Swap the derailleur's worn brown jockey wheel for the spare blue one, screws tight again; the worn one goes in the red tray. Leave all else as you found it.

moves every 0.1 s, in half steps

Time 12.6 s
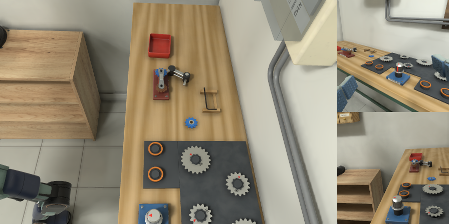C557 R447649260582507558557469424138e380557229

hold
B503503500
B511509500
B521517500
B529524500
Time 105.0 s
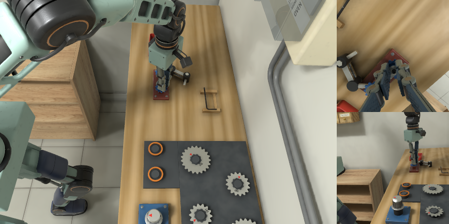C557 R510676393500600500452500412013e466560332

R500502500500478500500
hold
R500500500500500500500
hold
R500500502500500500487
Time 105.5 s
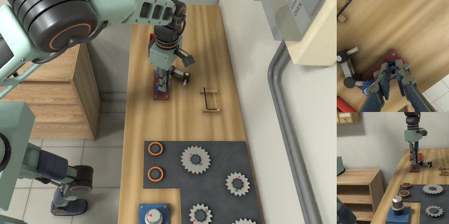C557 R510676393500600500456500410013e467560331

hold
R500500500
hold
hold
R498500498500530500500
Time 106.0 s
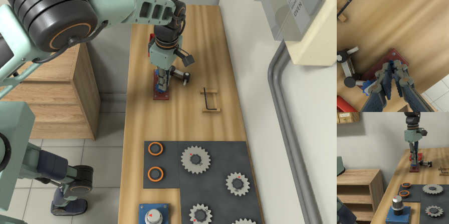C557 R510676393500600500453501412007e467560331

R497500495500578502500
R495500495498606502500
R492500497498612500500
R492500499498614500500
R492500499500614500500
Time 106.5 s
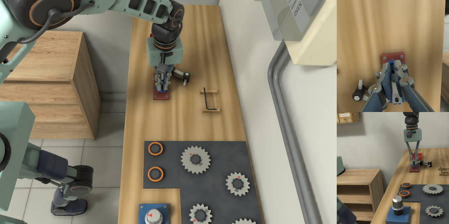C557 R508677392500600500400500492007e461556337

R492500501500614500500
R492498503500612500500
R493498505500614502500
R493498507500614502510
R495498507500584500506
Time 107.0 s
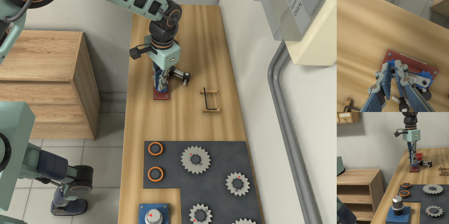C557 R506676393500600500443500582013e454553345

R497498504500536500500
R503502496500478500500
R505502493500424500500
R505500493500394500500
R507500495500386500500
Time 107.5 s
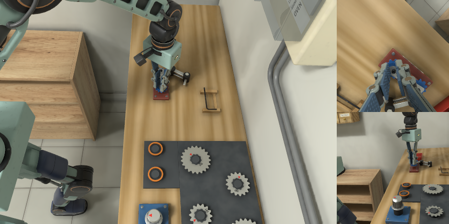C557 R507676392500600500410500544013e456553343

R508500497500386500500
R508500499500386500500
R508502501500384500500e531518466
R508500503500386500500
R508500503500386500500
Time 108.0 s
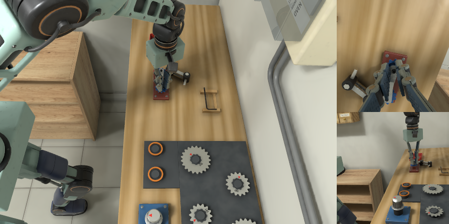C557 R509676393500600500419500442013e463558335

R505500505500386500487
R503502505500416500500
R502502502500462500500
hold
hold
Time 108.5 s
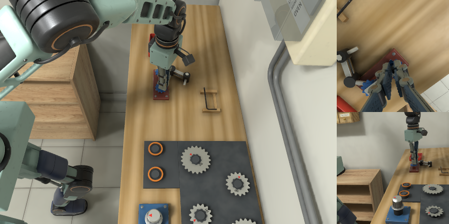C557 R510676393500600500457500410007e467561331

R498502498500532500500
R497502495500578500500
R495502495500606500500
R492500497500612500500
R492500499500614500500
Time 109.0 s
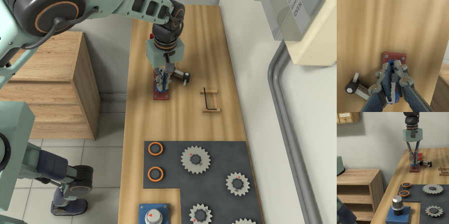C557 R508676392500600500405500469007e462557335

R492500499500614500500
R492500501500616500500
R492500503500614502500
R493500505500614502500
R493500507500614502510
